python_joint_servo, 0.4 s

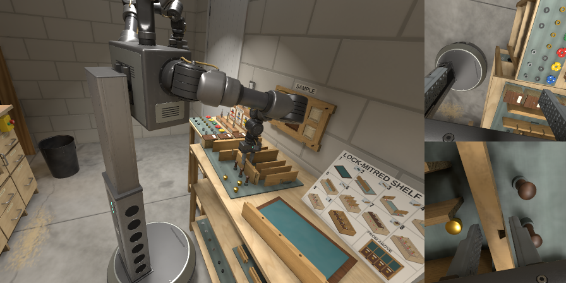R joints 78 35 -107 102 -68 -14 87, 466 -254 939, 0 0 -100, -93 36 1, 34. L joints 157 45 -138 111 -83 41 -151, 423 402 1372, 0 0 -100, 94 -33 0, 110. Torso joints 904. Base. Camera -287 -786 1519, 59 66 -47, 77 -64 8
right.servo_j([1.365, 0.616, -1.873, 1.785, -1.190, -0.246, 1.519])
right.gripper.move(0.034)
left.servo_j([2.741, 0.789, -2.408, 1.933, -1.451, 0.721, -2.631])
left.gripper.move(0.110)
torso.move(0.904)
base.move(0.000, 0.000, 0.000)

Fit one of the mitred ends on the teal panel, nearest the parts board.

right.servo_j([1.356, 0.612, -1.892, 1.768, -1.161, -0.255, 1.505])
left.servo_j([2.739, 0.790, -2.407, 1.935, -1.449, 0.720, -2.628])
